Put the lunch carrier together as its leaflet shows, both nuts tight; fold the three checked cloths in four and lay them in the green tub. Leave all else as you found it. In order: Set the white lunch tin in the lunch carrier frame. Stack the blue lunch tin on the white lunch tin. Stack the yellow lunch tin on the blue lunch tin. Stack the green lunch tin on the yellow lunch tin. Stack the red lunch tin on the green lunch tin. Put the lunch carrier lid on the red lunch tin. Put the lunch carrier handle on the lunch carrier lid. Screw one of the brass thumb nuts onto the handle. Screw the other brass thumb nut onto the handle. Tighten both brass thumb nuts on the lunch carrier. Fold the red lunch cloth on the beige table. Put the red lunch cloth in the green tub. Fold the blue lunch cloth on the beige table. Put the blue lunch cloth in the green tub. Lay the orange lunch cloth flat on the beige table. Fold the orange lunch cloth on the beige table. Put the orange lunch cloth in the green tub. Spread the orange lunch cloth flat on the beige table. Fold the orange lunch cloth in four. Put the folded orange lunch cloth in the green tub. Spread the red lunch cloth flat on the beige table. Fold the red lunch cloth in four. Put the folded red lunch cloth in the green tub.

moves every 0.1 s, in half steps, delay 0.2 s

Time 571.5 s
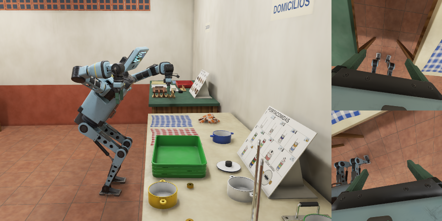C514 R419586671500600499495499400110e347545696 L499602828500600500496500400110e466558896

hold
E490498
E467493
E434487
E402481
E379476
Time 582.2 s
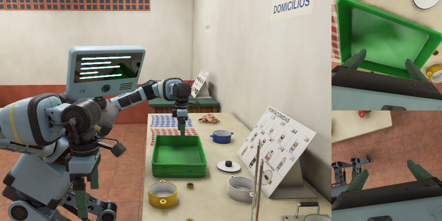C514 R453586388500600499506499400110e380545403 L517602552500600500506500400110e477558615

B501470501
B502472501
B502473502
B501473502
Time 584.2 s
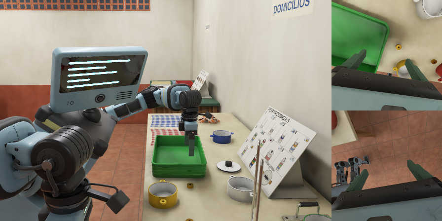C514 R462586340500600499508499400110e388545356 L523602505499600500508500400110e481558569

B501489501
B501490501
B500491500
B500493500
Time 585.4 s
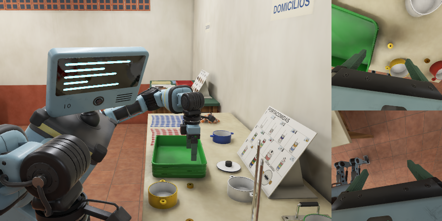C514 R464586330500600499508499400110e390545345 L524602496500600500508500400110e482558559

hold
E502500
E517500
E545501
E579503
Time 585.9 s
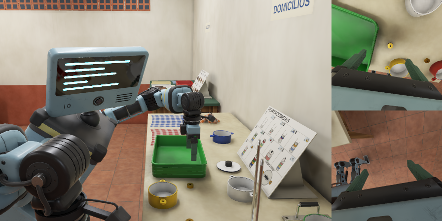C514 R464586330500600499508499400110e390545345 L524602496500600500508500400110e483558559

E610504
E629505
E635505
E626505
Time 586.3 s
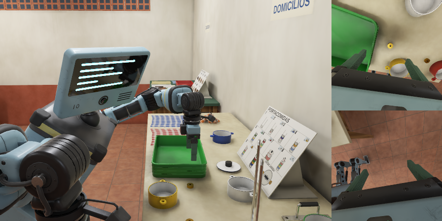C514 R464586330500600499508499400110e390545345 L524602496500600500508500400110e483558559

E603504
E569502
hold
hold
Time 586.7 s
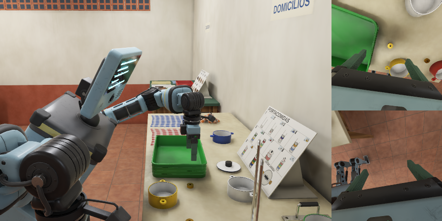C514 R464586330500600499508499400110e390545345 L524602496499600500508500400110e483558559

hold
hold
hold
hold
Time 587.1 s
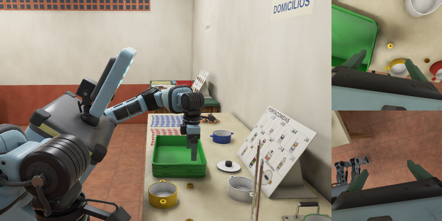C514 R464586330500600499508499400110e390545345 L524602496500600500508500400110e483558559

L502500500
L508496505500500496500
L519492512501502492500
L536484523499504486500
L552478532500504480500
L567470539500504474500
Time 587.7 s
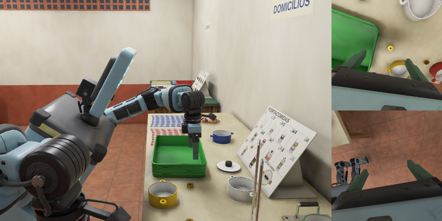C514 R464586330500600499508499400110e390545345 L527600497504600500507500400110e482557560

L575466544498506470500
L577466546499508468500e488490523
L579464546501506468500e488490519
L579464546501506468500e493498517
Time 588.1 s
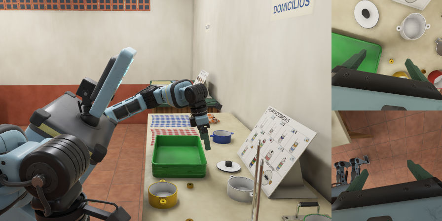C514 R464586330500600499508499400110e390545345 L542594506523597499503498400110e481556564

L579464546499506468500e492500519
L577464546499506468500
L577462546501508468500
L577462546501508468500
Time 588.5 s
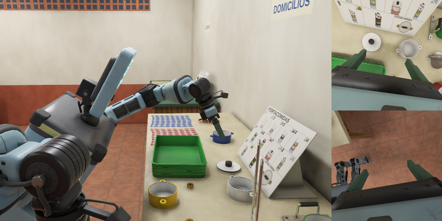C514 R464586330500600499508499400110e390545345 L561585518548588497497498400110e478556569

L577464544499506468500
L569466540498504472500e500508506
L557470535500504476500e502506502
L540478523499504482500e500506504
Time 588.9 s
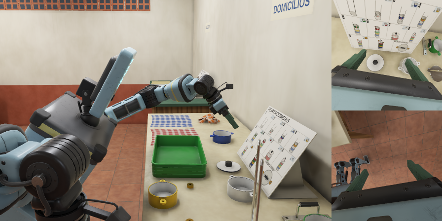C514 R464586330500600499508499400110e390545345 L576578526564576494492499400110e478558570

L525488514499502488500e500500502
L511494507
hold
hold
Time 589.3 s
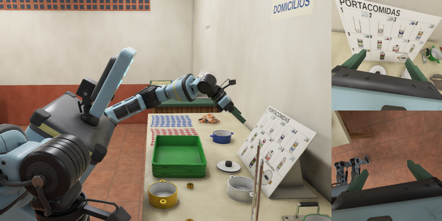C514 R464586330500600499508499400110e390545345 L584574531573568492490500401110e478558571

E500502
E500519
E500548
E500582
E500607
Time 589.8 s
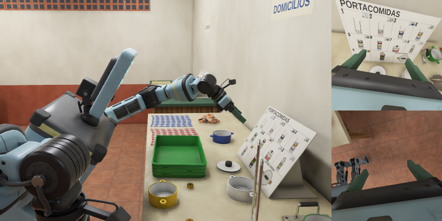C514 R464586330500600499508499400110e390545345 L584574531573568492490500401110e478558571

E500615
E500604
E500574
hold
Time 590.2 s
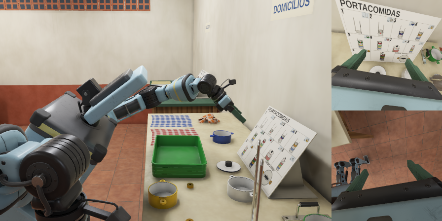C514 R464586330500600499508499400110e390545345 L584574531573568492490500401110e478558571

hold
hold
hold
hold
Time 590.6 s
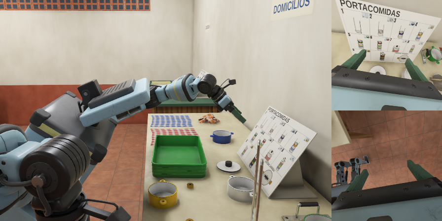C514 R464586330500600499508499400110e390545345 L584574531573568492490500401110e478558571

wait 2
R500496500 L500496500e504504498
R500488500e498496494 L500486500e508512499
R498474500e499488490 L498472500e510510495
R498462500e497476490 L498460500e509498491
R498454500500500498500e499468492 L500450500e507486487
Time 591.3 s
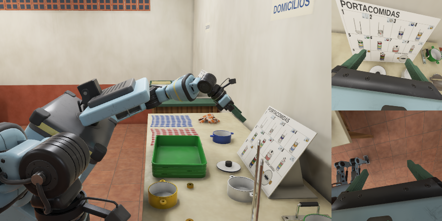C514 R464585330500600499508499400110e390544345 L583572531573568492490500401110e479559570

R500446500e501464492 L500444500500500498500e506478480
R502446500e505464492 L500446500e503476482
R500456500e503466492 L500454500e503474484
R500460500e500466494 L500460502e501472486
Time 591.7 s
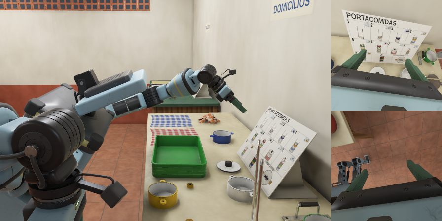C514 R463573330501600500508500400110e390536343 L583560531573567492489500401110e481555566

R500460500e502468494 L500460500e501470486
R500462500e502470494 L500462500e501472486
R500462500e500470494 L500462500e501472486
R500462500e500468494 L500462498e501472486
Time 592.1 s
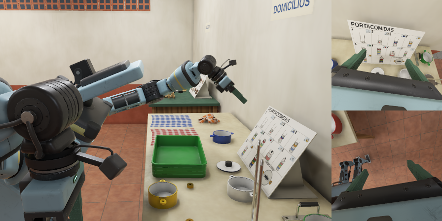C514 R463565330501600500508499400110e390531342 L583551531573567492489500401110e481551564

R500462500e501468492 L500462500e499470486
R500460500e501466492 L500462500e499468484
R500458500e503464492 L502460500e499466482
R502464500e503468490 L502468500e499472482
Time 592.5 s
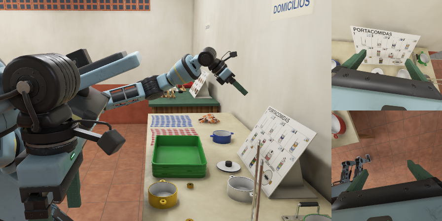C514 R463557330501600500508500400110e390524340 L583543531573567492490500401110e481544561

R502476500e503472490 L502482500500500502500e499482484
R502490500500500502500e503486492 L502498500e501498486
L502506500e503508492
hold
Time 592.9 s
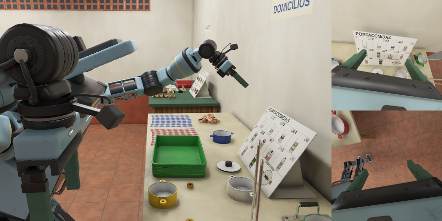C514 R464549330501600500508499400110e391516338 L583536531573568492489500401110e481539557

hold
R498498500
hold
E500488
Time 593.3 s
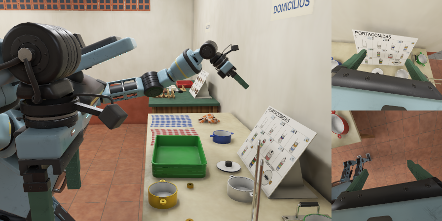C514 R464549330500600500508500400110e391517338 L584537531573568492489500401110e481539557

E500462
E500431
E500411
E500411
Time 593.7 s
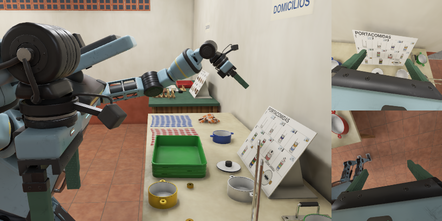C514 R464549330500600500508500400110e391517338 L584537531573568492489500401110e481539557

E500433
hold
hold
hold
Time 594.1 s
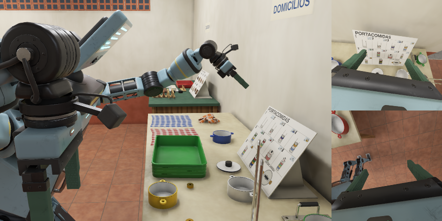C514 R464549330500600500508500400110e391517338 L584537531573568492489500401110e481539557

hold
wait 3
B504500500
B515500500
B530500500
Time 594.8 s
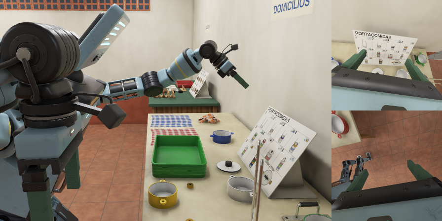C514 R464549330500600500508500400110e391517338 L584536531573568492489500401110e481539557

B544500500
B554500500
B558500500
B557500500
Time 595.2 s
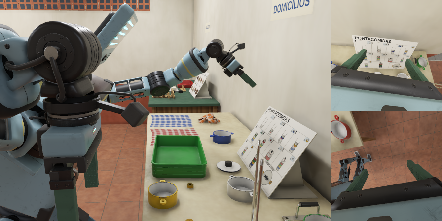C514 R478549331501600500508500400110e408517339 L598536532573568492489500401110e499539558

B552500500
B544500500
B531500500
B517500500
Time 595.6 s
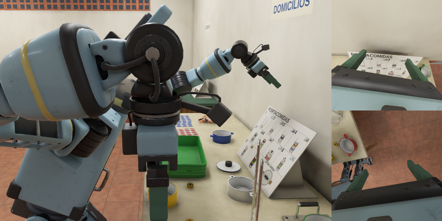C514 R503549333500600500508500400110e432517341 L623537535573568492489500401110e522539560

hold
hold
hold
hold
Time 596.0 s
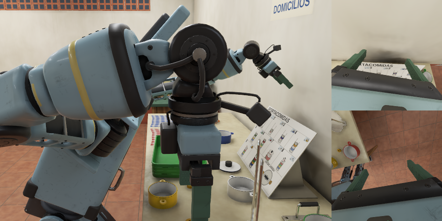C514 R509549334500600500508500400110e436517342 L629537535573568492489500401110e526539561

hold
hold
hold
hold
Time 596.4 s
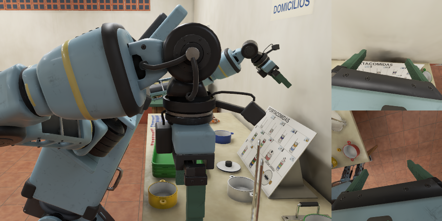C514 R509549334500600500508500400110e436517342 L629537535573568492489500401110e526539561

hold
hold
R504500504e502492504 L496504496502502502500
R509500513500502500460e503482508 L489508489502506504460
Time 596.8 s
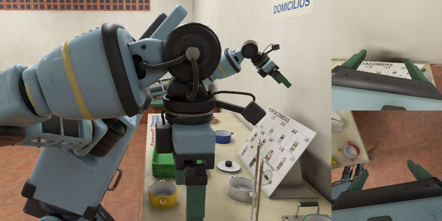C514 R509549334500600500508500400110e436517342 L629536535573568492489500401110e526539561

R518500524500504500460e509470511 L481516480503510508460
R527498534500504500460e517464513 L476524476507514511460
R535498543500506500460e525470510 L469530465509520515460
R538498549500506500466e534480505 L461536459509524519464
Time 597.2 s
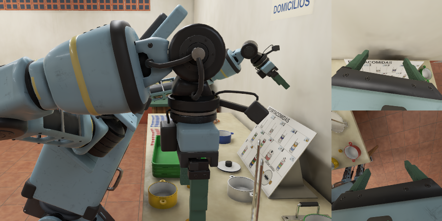C514 R512549338500600499506499400081e438511344 L626539532569571490484501401083e526541561

R540498551500506500500e536484503 L457534454511524519500
R540500551502506500500e538484503 L457538456511524519500
R542500552502506498500 L457536456511526519500
R542498551502506498500 L457536458511526519500
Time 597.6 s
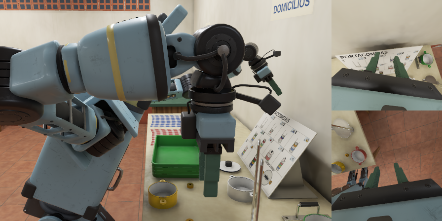C514 R519548347500600499502499400040e444507345 L618545524559579485469505405039e527543560

R542498551500508500500 L459538459511524519500
R540498551500508500500 L461536461511522519500
R542498551502506500500e545482512 L457534458511524519500
R540498551502506500500e545482514 L457534458511524519500
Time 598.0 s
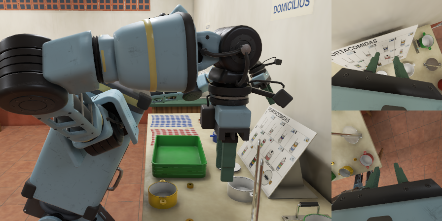C514 R529548360500600499496499400040e455501348 L608555514542589482449507414039e528546556

R540498549500506498500 L457534458511524519500
R540498549500506498500 L457536458510524521500
R542498551502508500500 L459538461511524519500
R542498551502508500500e548484524 L463542461509524517500
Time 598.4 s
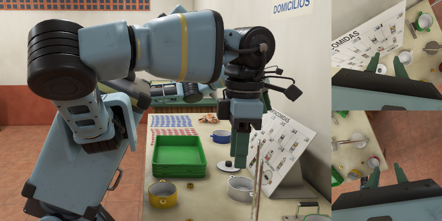C514 R538547371500600499492499400040e465496352 L599562505526595483434505425039e529547551

R542498552500506500500e551498514 L469548463509524515500e502512478
R540498551500506498500e551500514 L476556468509524511500e501506484
R540498549500506498500e551502516 L484566471509526507500e501514484
R540498549500506500500e553508514 L490576471509526507500
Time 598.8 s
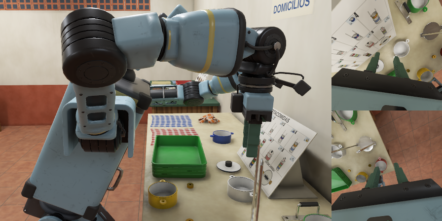C514 R547547383499600500487499401040e477494357 L591572497511598487421501439039e529550546

R540500549502506500500e555514514 L494580473509524507500
R540498547502506500500e553512516 L496578472510526505500
R537498543500506500500e544504522 L494580473510526503500
R531498539500506498500e536500523 L494576473508524503500
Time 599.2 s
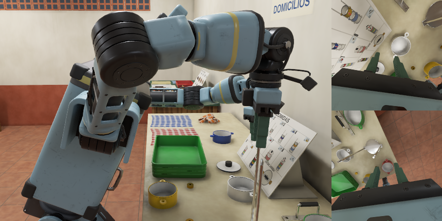C514 R556547394499600500482500402040e489496361 L589589490504600493410501456039e529556540

R522500528e527504512 L496568478508520503500
R513500515500502500500e518506505 L496554480506518502500
R506500506e508504501 L497538486504514502500
L499526492502508502500
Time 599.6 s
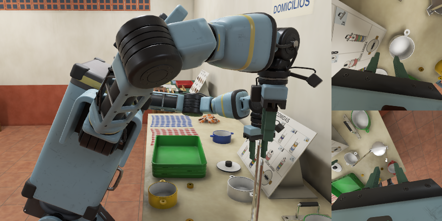C514 R562546401500600500479500402040e495496364 L588604485501600498404501472039e529561534

L500510496
hold
hold
L500504500
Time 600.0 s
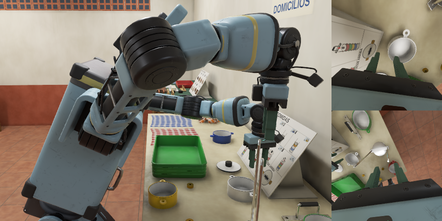C514 R563546402500600500478500402040e496497364 L588609483500600500403500477039e528562531

L498512498500500500486
L496522498
L496530496
L494540496500502500500
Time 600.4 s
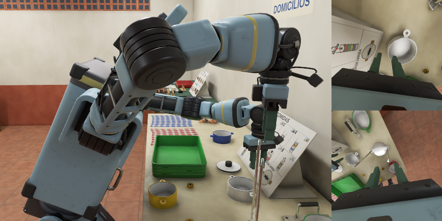C514 R563546402500600500479500402040e495497364 L587611483500600500403500477025e528564532

L494546496
L496546498
L496544498
L498540498
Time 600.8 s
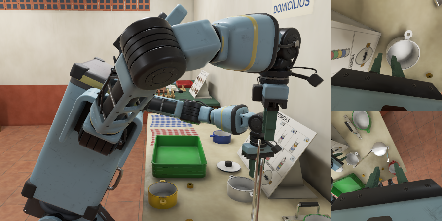C514 R563546402500600500479500402040e495497364 L586621482500600500402500478025e527569531

L500538498
L500532500
L500526500
L500518500
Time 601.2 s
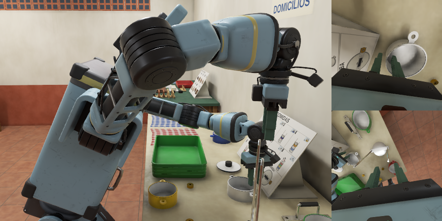C514 R563546402500600500479500402040e495497364 L586628482500600500402500478025e526572530

L500510498
hold
L500502500
hold
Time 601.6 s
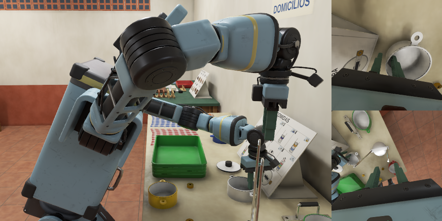C514 R563546402500600500479500402040e495497364 L586632482500600500402500478025e525573529

hold
L500500500500500500474
hold
hold
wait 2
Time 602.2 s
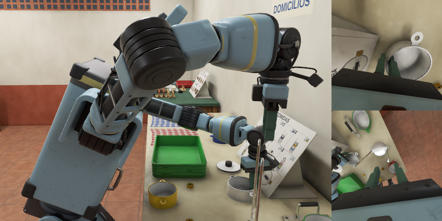C514 R563546402500600500479500402040e495497364 L586632482500600500402500478004e525574529

hold
L498494500
L498486500
L498472500
L496462500
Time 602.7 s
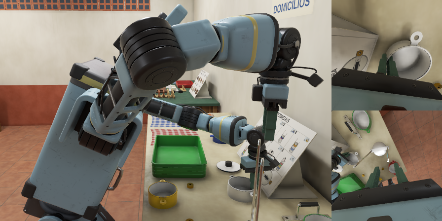C514 R563546402500600500479500402040e495497364 L586632482500600500402500478004e525574530

L494452502
L494446502
L494444502
L492444501500498500500e509472513
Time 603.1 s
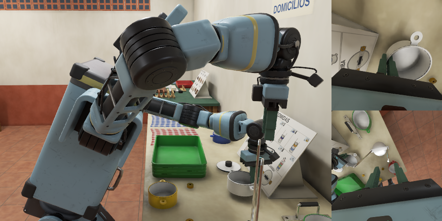C514 R563546402500600500479500402040e495497364 L585622482500600500402500478004e527570533

L491448509500494500500
L491450517500490500500
L488452527500482502500
L485452539500476502500
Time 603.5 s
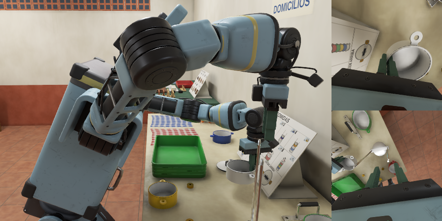C514 R563546402500600500479500402040e495497364 L583611483501600500403500475004e528565537

L484454545500472502500e502486552
L484456549500470500500e504472556
L484456549500470500500e499462560
L484456547500470502500e495454558
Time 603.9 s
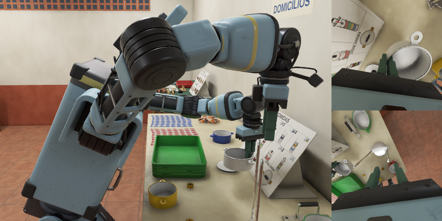C514 R563547402500600500479500402040e496497364 L580601492500600500409500458004e528562548

L482458547500468502500e494452556
L482456547500468502500e490452555
L484456549500470502500e488446551
L484458549500470502500e486454547
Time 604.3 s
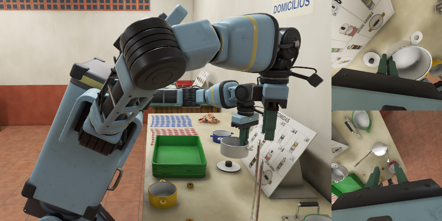C514 R563546402500600500479500402040e495497364 L576591502501600500422500437004e527552561

L484456547500470500500e482464547
L482456549500470500500e478460548
L482454549500468500500e476462546
L482456549500468502500e477462540
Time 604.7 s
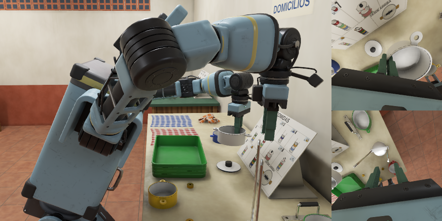C514 R563546402500600500479500402040e495497364 L573582513500600500439500421004e523542572

L484458547500470502500e475462538
L484456547500470500500e475466536
L484456549500470500500e475470536
Re500496502 L482456549500470502500e469462534
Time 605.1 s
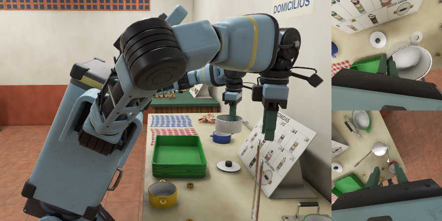C514 R563546402500600500479500402040e496497364 L569574522500600500456500410004e519536578

L482456549498470502500e469462532
L484458547500470500500e472476530
L487460543500472500500e472474526
L487466535500476500500e472466520
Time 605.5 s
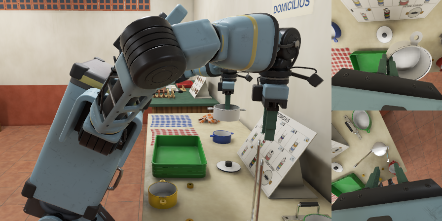C514 R563547402500600500479500402040e495497364 L565563534500600500481500402004e511528587

L492478525500484500500
L495486516500490500500
hold
L500496502
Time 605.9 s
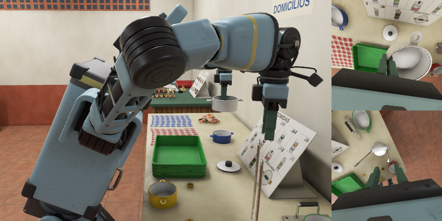C514 R563546402500600500479500402040e495496364 L563557541500600500496500400004e507523590

hold
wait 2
R500498498
R498498496500502498500
R497496492502504498500
